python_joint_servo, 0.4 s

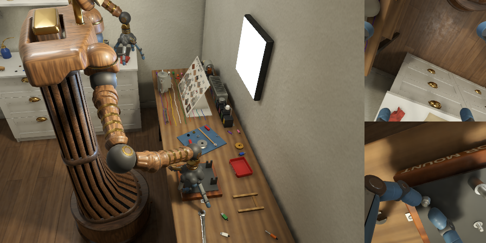R joints 96 83 -122 115 69 -64 9, 418 -561 873, 0 0 -100, 96 29 0, 22, tips 0 -21 163, 146 0 158, 0 20 163, -145 0 159. L joints 107 124 -111 139 100 -52 83, 330 528 1127, 0 0 -100, -49 -87 0, 195, tips 0 110 179, 110 0 179, 0 -110 179, -110 0 179. Torso joints 446. Base. Camera 18 -1461 2166, 27 72 -64, 94 -33 2
right.servo_j([1.670, 1.455, -2.137, 2.000, 1.196, -1.120, 0.152])
right.gripper.move(0.022)
right.move_thumb(0.000, -0.021, 0.163)
right.move_index(0.146, 0.000, 0.158)
right.move_middle(0.000, 0.020, 0.163)
right.move_ring(-0.145, 0.000, 0.159)
left.servo_j([1.862, 2.158, -1.944, 2.425, 1.747, -0.904, 1.452])
left.gripper.move(0.195)
left.move_thumb(0.000, 0.110, 0.179)
left.move_index(0.110, 0.000, 0.179)
left.move_middle(0.000, -0.110, 0.179)
left.move_ring(-0.110, 0.000, 0.179)
torso.move(0.446)
base.move(0.000, 0.000, 0.000)

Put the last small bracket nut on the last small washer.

right.servo_j([1.682, 1.553, -2.051, 2.089, 1.299, -1.169, 0.169])
right.gripper.move(0.021)
right.move_index(0.146, 0.000, 0.157)
right.move_ring(-0.147, 0.000, 0.157)
